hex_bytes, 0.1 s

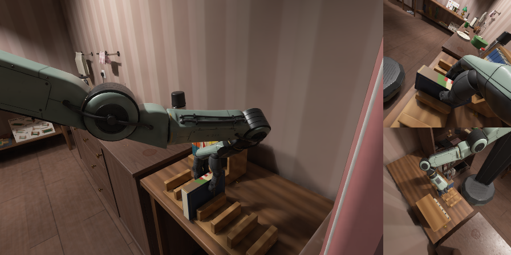R 22 443 550, -13 98 -11, -65 0 76, 28, tips 20 31 149, 27 78 150, 5 78 150, -16 77 146. Camera 525, -2 40 91, 100 6 0

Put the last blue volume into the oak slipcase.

800800800800800800E848038447D67FD7D67F17FF7E77EC7FE7D77ED
